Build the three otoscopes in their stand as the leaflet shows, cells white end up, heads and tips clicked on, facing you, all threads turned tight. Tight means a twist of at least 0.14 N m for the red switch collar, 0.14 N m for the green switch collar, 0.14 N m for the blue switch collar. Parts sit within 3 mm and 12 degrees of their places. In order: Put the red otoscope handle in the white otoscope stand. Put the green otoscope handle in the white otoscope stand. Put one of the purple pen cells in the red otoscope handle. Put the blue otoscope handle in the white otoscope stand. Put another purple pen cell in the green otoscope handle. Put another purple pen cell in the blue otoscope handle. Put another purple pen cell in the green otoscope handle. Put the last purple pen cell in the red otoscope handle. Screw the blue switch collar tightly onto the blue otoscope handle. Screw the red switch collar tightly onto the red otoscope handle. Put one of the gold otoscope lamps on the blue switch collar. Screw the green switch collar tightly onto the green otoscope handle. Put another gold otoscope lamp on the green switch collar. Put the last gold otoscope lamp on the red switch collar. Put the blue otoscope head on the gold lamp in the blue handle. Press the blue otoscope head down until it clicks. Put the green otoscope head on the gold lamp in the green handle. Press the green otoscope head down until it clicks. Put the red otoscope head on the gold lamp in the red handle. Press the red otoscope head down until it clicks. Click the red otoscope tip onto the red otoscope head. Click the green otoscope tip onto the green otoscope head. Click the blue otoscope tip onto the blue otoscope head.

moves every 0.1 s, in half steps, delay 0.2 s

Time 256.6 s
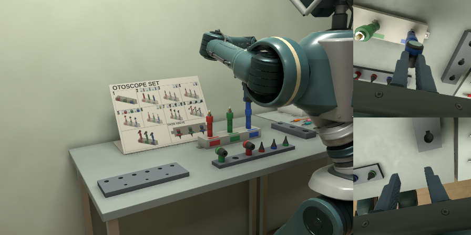C514 R623574570500600500590500544040e697528571 L572565589502600502589497545013e527508527

L501506498
hold
hold
L500484497
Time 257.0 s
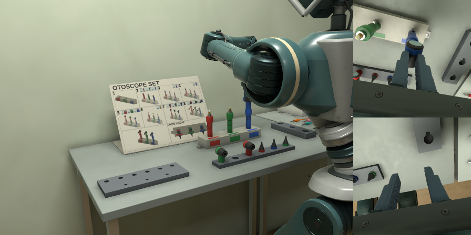C514 R623574571500600500590500544040e697528571 L572565589501600500589499545012e528508527

L494466488499502502534
L480468460
L464488431500500500500
L456510415
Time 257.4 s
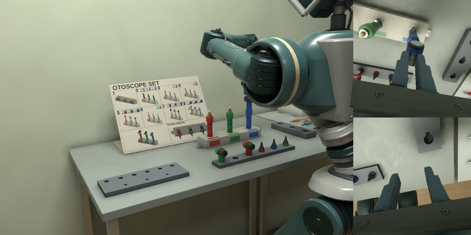C514 R623574571500600500590500544040e697528571 L572563589501600500589500545012e527506526

L454526411e413492446
L455536409
L457538411
L456540412
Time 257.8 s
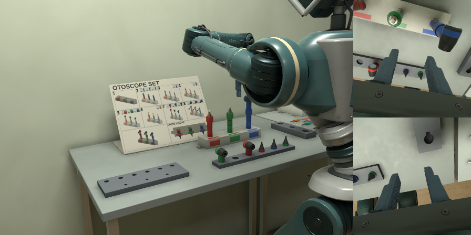C514 R623574571500600500590500544040e697528571 L563562572500600500589500545046e511503517

L454540414500500500500
L456540412
L456538412
L456540412e451512429
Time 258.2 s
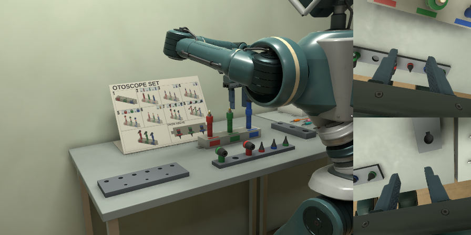C514 R623574571500600500590500544040e697528571 L554569556500600500589500545046e496505505

L456540415
L456538415
L456538412
L458540416
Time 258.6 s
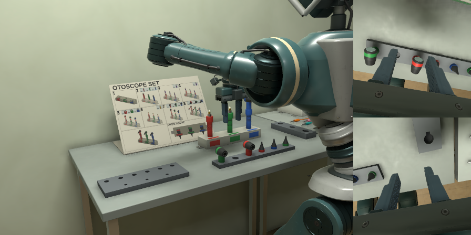C514 R623574571500600500590500544040e697528571 L544579536500600501590499545046e485508490

L460540423
L470538440499500502500
L481532461
L490518483
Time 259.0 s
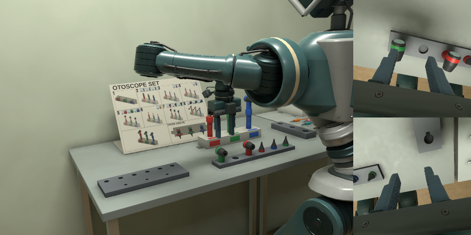C514 R623574571500600500590500544040e697528571 L535587518501600500589499545046e477514471

L496506495
hold
hold
L500520500e501502508
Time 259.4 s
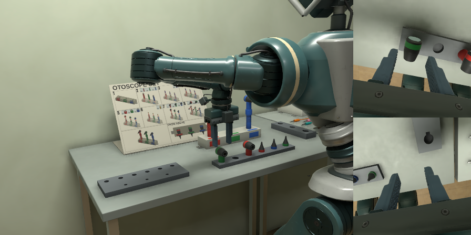C514 R623574571500600500590500544040e697528571 L532591513500600500590500545046e476517465

L497542500e500510510
L497550500
L500544500
L500526500
